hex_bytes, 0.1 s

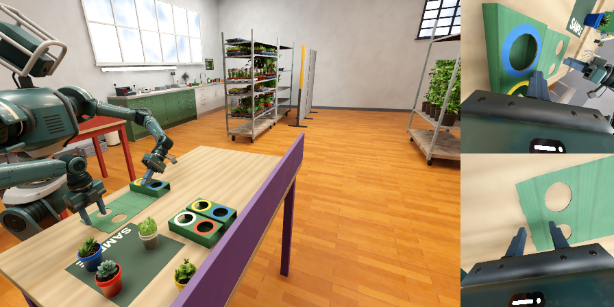R -494 466 641, 4 100 7, 44 -9 89, 46. L -393 449 845, -34 64 -69, -29 -77 -57, 0. Base. Camera 501, -2 36 93, 100 4 0

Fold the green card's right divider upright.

7FF7F5810800800800943800800800800800800FFF800800800
